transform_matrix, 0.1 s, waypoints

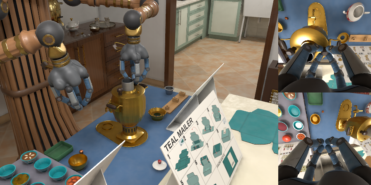R 642 -317 1040, 0 26 -96, 72 67 18, 13, tips 0 -16 179, 17 0 179, 0 17 179, -16 0 179. L 641 52 997, 0 0 -100, -71 70 0, 21, tips 0 20 178, 20 -1 178, 0 -21 178, -21 0 178. Base. Camera 1306 -900 1504, -50 74 -45, 83 55 -2
right matrix: -0.698 0.716 -0.002 0.642 0.690 0.674 0.263 -0.317 0.189 0.182 -0.965 1.040; gripper: 0.013; thumb: 0.000 -0.016 0.179; index: 0.017 0.000 0.179; middle: 0.000 0.017 0.179; ring: -0.016 0.000 0.179
left matrix: -0.700 -0.714 0.005 0.641 -0.714 0.700 0.003 0.052 -0.006 -0.001 -1.000 0.997; gripper: 0.021; thumb: 0.000 0.020 0.178; index: 0.020 -0.001 0.178; middle: 0.000 -0.021 0.178; ring: -0.021 0.000 0.178
base: 0.000 0.000 0.000

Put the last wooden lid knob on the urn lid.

right matrix: -0.697 0.717 0.001 0.642 0.692 0.673 0.262 -0.316 0.187 0.183 -0.965 1.040; middle: 0.000 0.016 0.179
left matrix: -0.751 -0.661 0.006 0.640 -0.661 0.751 0.001 0.052 -0.005 -0.003 -1.000 0.996; gripper: 0.006; thumb: 0.000 0.008 0.172; index: 0.003 0.000 0.169; middle: 0.000 -0.003 0.168; ring: -0.005 0.001 0.169
